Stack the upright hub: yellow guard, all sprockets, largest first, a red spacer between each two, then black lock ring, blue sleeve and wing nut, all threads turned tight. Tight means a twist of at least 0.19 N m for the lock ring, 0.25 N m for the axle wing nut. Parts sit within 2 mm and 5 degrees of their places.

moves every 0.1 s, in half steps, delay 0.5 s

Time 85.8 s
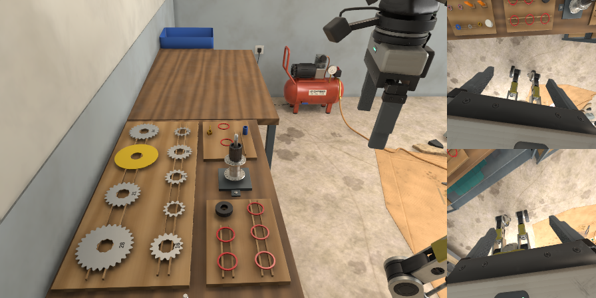C534 R598556424500600500524500597110e649512474 L555555352500600500523500597110e587512289

hold
B502500496
B508500485
B515500470
L498502504 B522499457
R499502503 B528498446
L499500503 B532498437
L499500503 B535498431
R501500502 B536498429
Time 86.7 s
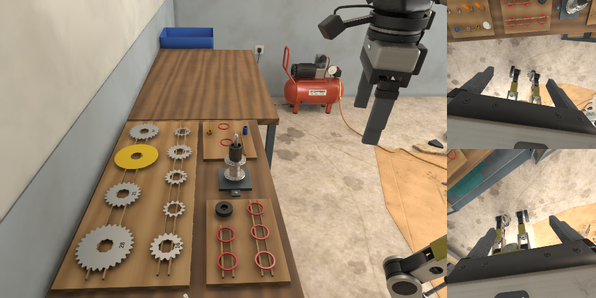C534 R598555428500600500528500596110e651512475 L552555358500600500528500596110e581512293

B535498431
B533498435
B529498442
B524499452
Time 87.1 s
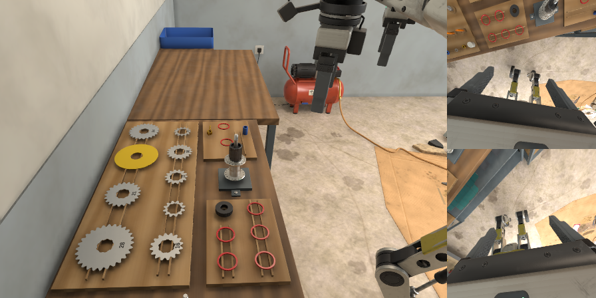C534 R600556448500600500548500588110e661513482 L540555391500600500548500588110e557512317

B518499464
B511499478
R499498498 L501500497 B504500493
R498498497 L499500496 B504500507
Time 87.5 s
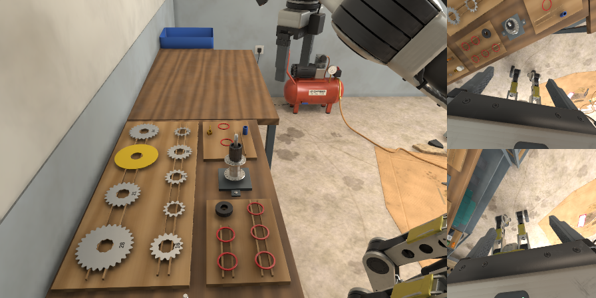C534 R606556466500600500564500577110e672513488 L535555421500600500564500577110e538512347

B509500522
B516501535
B521501547
R497500499 L496500498 B526501556
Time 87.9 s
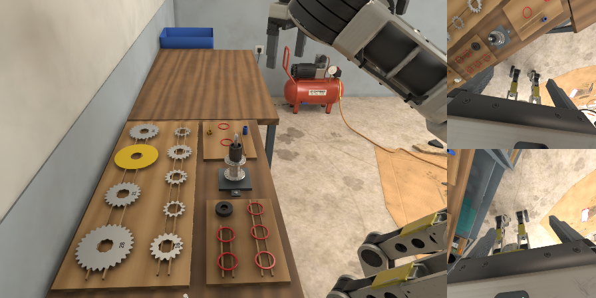C534 R608556471500600500568500573110e677513489 L535555429500600500568500573110e532512358

B529502564
R497502499 B532502569
B532502572
B532502571
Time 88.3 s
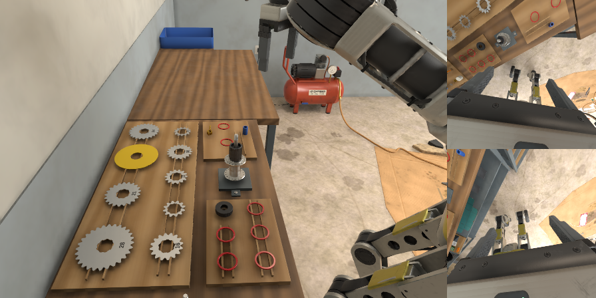C534 R594556470500600500561500580110e660512496 L526555422500600500561500580110e529512351

L502500499 B530502568
B528502562
B524502553
B519501542
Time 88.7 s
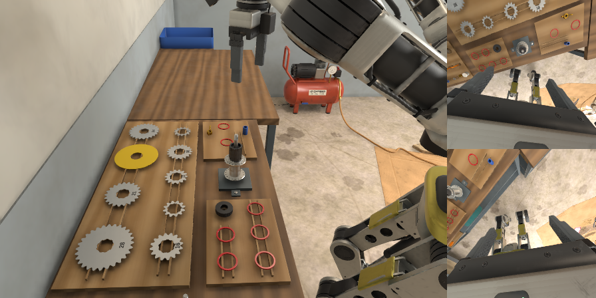C534 R559556465500600500540500592110e623512505 L505555402500600500540500592110e526512336

R503498501 B513500530
L502498503 B507500517
R504500502
hold
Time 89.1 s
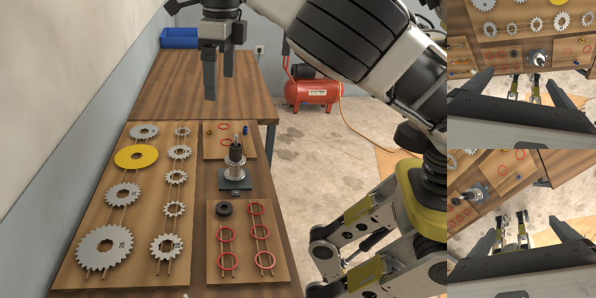C534 R535556456500600500523500597110e588512507 L493555384500600500523500597110e526512322

hold
hold
hold
R500504500 L500504500
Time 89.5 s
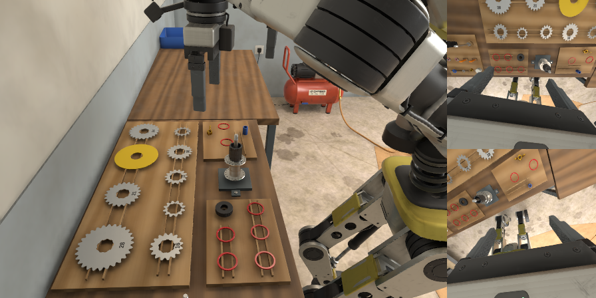C534 R530556453500600500518500598110e578512506 L491555379500600500518500598110e526512318

R500514500e500514500 L500514500e500514500
R500530500e500530500 L500530500e500530500
R500542500e500540500 L500542500e500540500
R500550500e499546503 L500550500e499546498
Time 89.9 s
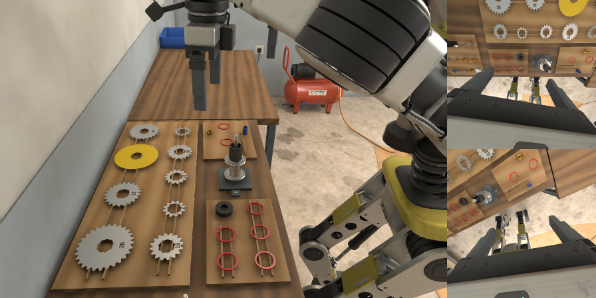C534 R530556453500600500518500598110e578513506 L491555380500600500518500598110e526512318

R500548500e498546501 L500548500e499546498
R500542500e500542500 L500542500e500542500
R500542500e500540500 L500540500e500540500
R500540500e500540500 L500540500e500540500
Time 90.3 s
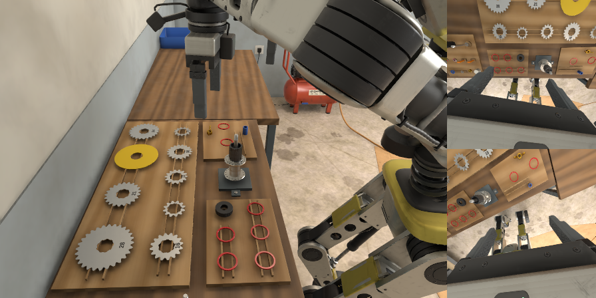C534 R530562453500600500518500598110e578518506 L491561380500600500518500598110e526518318

R500538500e500540500 L500538500e500540500
R500528500e501536497 L500528500e501536502
R500514500e501522497 L500514500e502522503
R500502500
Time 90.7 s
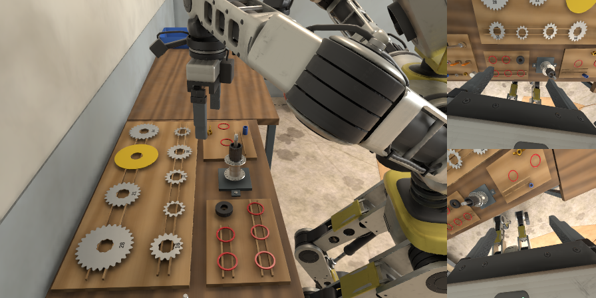C534 R530572453500600500518500598110e578528506 L491571380500600500518500598110e526527318

hold
hold
hold
hold
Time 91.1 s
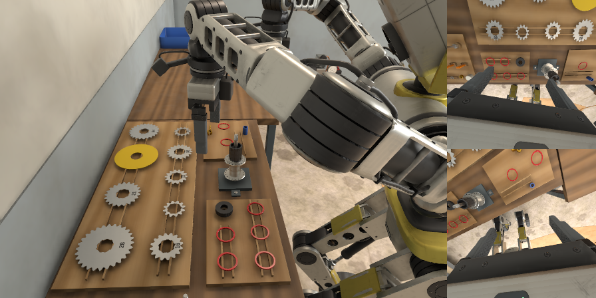C534 R530578453500600500519500598110e578535506 L491578380500600500518500598110e526535318

R501502497
R501502490494504499500
R499502477486508497500
R495502465478514496500
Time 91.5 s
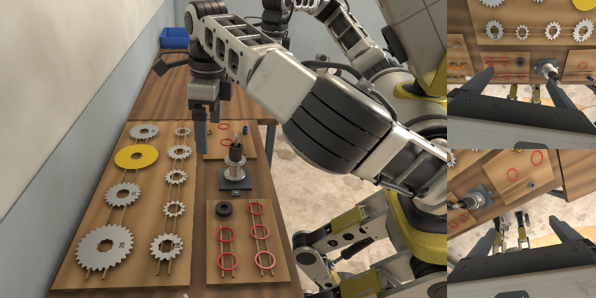C534 R530578453500600500518500598110e578535506 L491577380500600500518500598110e526535318

R495500450470520491500e493504500
R494494437463526488500e493504500
R491486426457532486500e490510499
R486478418449538481500e488514501
R478464414442544474500e487516502
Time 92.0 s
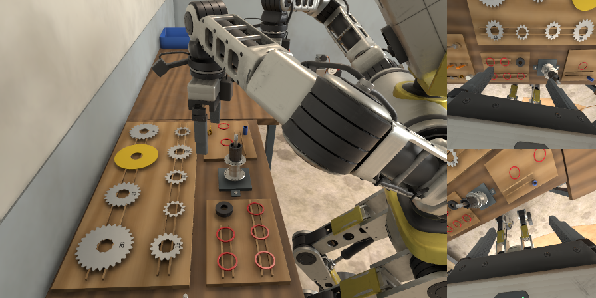C534 R530579450501600493523507597110e577536506 L491577380500600500518500598110e526535318

R470448412438550465500e488516503
R458432415433556458500e484520501 L500500500
R441418426429562449500e485522503
R423408446426566439500e485524503
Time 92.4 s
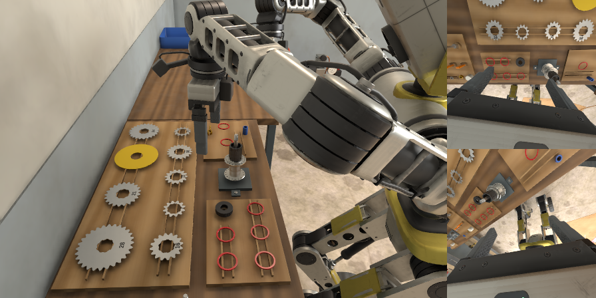C534 R528577435506593463545531584110e575538506 L491578380500600500518500598110e526535318

R403404466423568429500e482526502
R383406494420568421500e482528502
R366416523418568413500e482532502
R354432552414566408500e483528499
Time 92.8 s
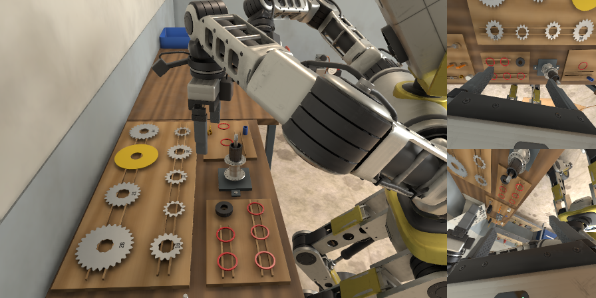C534 R519561414503556417587540530110e571542506 L491577380500600500518500598110e526535318

R347448574414564408500e482520495
R350464589413562409500e481510489
R359482599411560410500
R373506605412556412500
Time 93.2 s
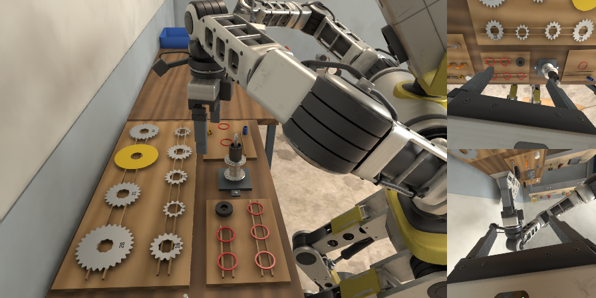C534 R498543411478513403597492477110e567547506 L491577380500600500518500598110e526535318

R393530606410554416500
R414552601410554420500
R436572591414552423500e479504483
R457584577418548425500e482494481
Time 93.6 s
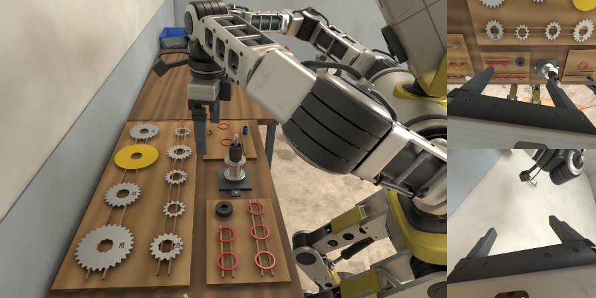C534 R465533427433486427547416473110e563549503 L491578380500600500518500598110e526535318

R478588561423546431500e483498482
R495590547430546436500e484500484
R508586530438542440500e484500484
R518578517444538446500e487498485
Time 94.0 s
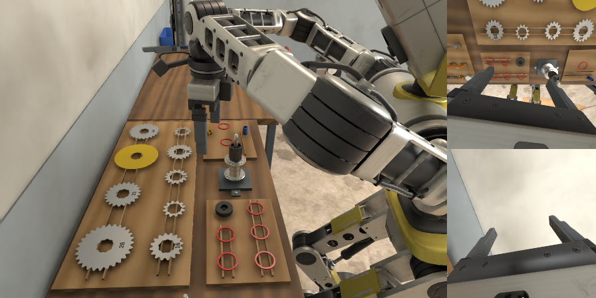C534 R441544452405507470481410540110e558550499 L491577380500600500518500598110e526535318

R526568507450534451500e488498486
R529556500458530456500e488500486
R530546494466526460500e488500486
R526536492473520467500e493500490
